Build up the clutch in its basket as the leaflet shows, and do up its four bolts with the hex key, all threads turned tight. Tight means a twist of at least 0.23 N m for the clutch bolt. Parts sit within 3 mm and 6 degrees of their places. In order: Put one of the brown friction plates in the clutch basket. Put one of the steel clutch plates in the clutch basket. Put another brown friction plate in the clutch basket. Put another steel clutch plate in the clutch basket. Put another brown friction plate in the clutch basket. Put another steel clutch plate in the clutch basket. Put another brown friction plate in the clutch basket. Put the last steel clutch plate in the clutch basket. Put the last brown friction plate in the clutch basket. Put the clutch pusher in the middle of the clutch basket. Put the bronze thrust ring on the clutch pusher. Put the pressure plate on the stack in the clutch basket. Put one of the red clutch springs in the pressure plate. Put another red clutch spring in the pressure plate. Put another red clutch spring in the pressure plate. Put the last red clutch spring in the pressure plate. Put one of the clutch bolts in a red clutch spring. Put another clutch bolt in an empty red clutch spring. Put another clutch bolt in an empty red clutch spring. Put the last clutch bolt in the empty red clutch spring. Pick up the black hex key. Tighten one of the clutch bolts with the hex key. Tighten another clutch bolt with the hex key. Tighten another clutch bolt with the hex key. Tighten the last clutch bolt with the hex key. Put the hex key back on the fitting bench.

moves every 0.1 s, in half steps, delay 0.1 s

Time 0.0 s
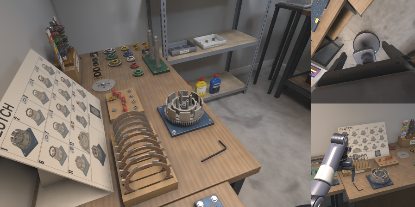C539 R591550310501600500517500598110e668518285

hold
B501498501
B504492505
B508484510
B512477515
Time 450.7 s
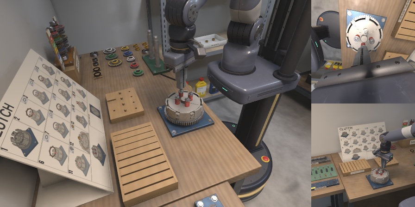C539 R518583377500600500415500447004e569475423

R500500500499620498500
R500500500499618498500
R500500500499618498500
R500500500499618498500
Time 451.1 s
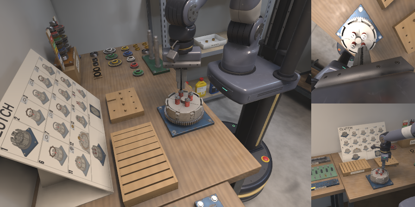C539 R518583377500600500405500532004e569475423

R500500500499618498500
R500500500500620500500
R500500500500618500500
R499500503497618499500
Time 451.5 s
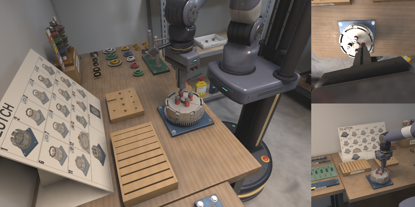C539 R518583377500600500465500594004e569475423

R499500503497618499500
R499500503500618500500
R500500500502618499500
R501500502500618500500
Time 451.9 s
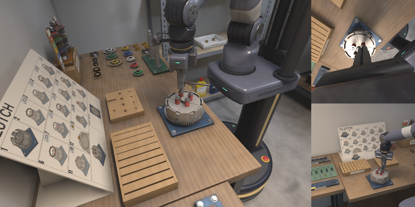C539 R518584377501600500550500587004e569475423

R501500502498618501500
R499500503499618498500
R499500503499618498500
R501500502500618500500
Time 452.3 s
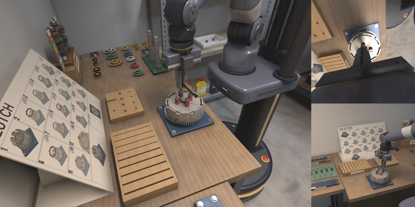C539 R518584377501600499599499516004e569475423

R501500502500618500500
R501500502499612498500
R501500502500570500500
R501500502500526500500
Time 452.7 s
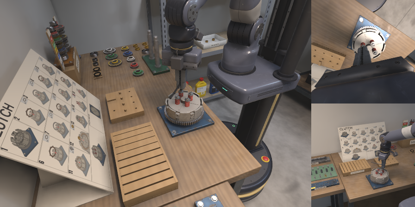C539 R518584377500600500584500446004e569475423

hold
hold
hold
R501482502500460500500
R499466503500418500500
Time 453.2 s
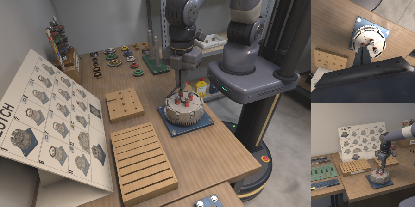C539 R518583377500600499585500447004e570475424

R499472503500394500500
R500490500501386502500
R500500500501382502500
R501502502500380500500
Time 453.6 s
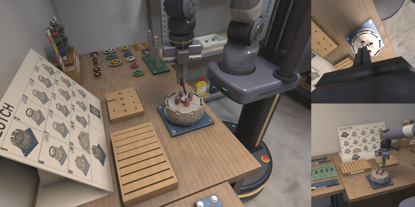C539 R518579377500600500597500524004e571474425

R499502503500378500500
R499500503500380500500
R501500502500380500500
R501502502498380501500
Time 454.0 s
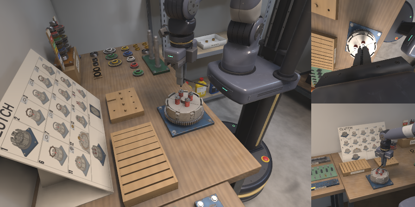C539 R518579377500600500542500591004e571474425

R501502502498380501500
R499500503501380502500
R500500500501380502500
R500502500500380500500
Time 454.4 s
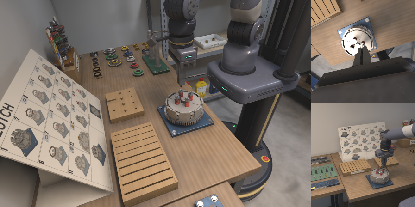C539 R518580377500600500455500589004e571474425

R501502502500380500500
R499500503501380502500
R501500502501382502500
R501502502500380500500
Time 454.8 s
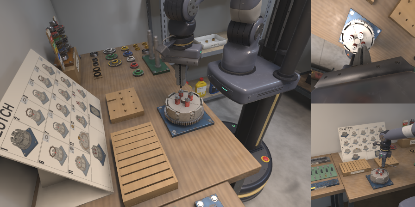C539 R518580377500600500402500520004e570474424

R501502502500380500500
R499502503500382500500
R501500502500380500500
R501500502498378501500
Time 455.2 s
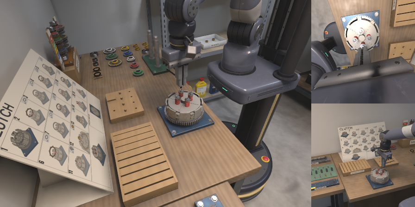C539 R518581377501600500423501436004e570475424

R501504502499378503500
R499506503499388503500
R499510503500430500500
R501512502500474500500
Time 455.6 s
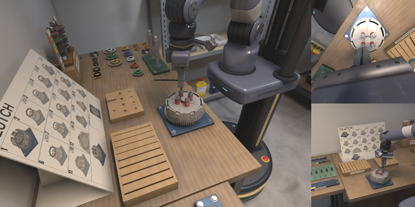C539 R518582377500600500495500400004e569475424

hold
hold
hold
R501500502499548498500
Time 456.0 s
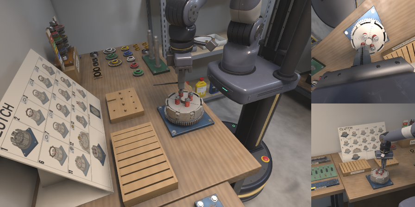C539 R518583377500600500500500400004e569475423

R501502502499598498500
R501502502500616500500
R501502502500618500500
R501502502499618498500
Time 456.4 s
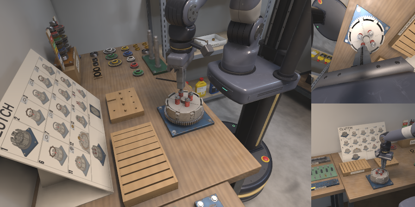C539 R518584377500600500437500422004e569475423

R501502502499618498500
R501502502499618498500
R500502500499620498500
R500502500499618498500
